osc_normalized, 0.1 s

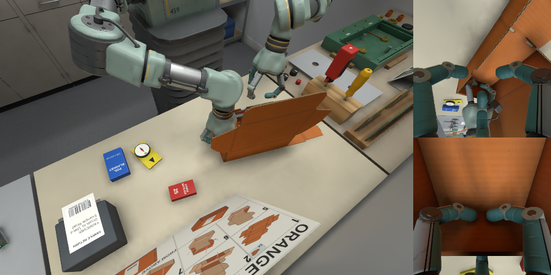R 536 -132 16, 0 0 -100, 68 -74 0, 18, tips 0 -18 131, 14 8 131, -14 8 131. L 506 33 119, 10 -25 -96, 71 69 -10, 48, tips 0 32 133, 28 -16 133, -28 -16 133. Base. Camera 807 -365 578, -46 30 -84, 54 84 1

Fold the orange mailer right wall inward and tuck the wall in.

[-0.002, -0.001, -0.007, 0.000, 0.000, 0.000, 0.86, 0.000, 0.025, -0.020, -0.049, -0.026, -0.034, 0.050, -0.032, -0.033, -0.060, 0.017, 0.005, 0.028, 0.000, -0.081, 0.27, 0.000, 0.000, 0.000, 0.000, 0.000, 0.000, 0.000, 0.000, 0.000, 0.000, 0.000, 0.000]
